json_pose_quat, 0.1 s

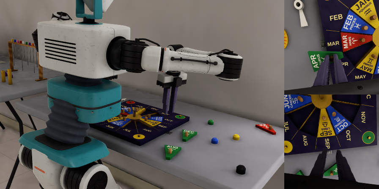R 364 -181 100, 2 7 -100, 96 -26 0, 26. L 319 171 79, -1 5 -100, -2 -100 -5, 12. Base. Camera -773 -906 573, 76 58 -29, 62 -79 4
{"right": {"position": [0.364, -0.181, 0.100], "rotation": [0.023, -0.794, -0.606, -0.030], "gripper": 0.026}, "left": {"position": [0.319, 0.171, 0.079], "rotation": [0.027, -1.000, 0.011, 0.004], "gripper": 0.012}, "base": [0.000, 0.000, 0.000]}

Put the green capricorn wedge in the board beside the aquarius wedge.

{"right": {"position": [0.358, -0.236, 0.085], "rotation": [0.011, -0.795, -0.607, -0.016]}, "left": {"position": [0.320, 0.121, 0.080], "rotation": [0.027, -0.997, -0.072, 0.006], "gripper": 0.000}}
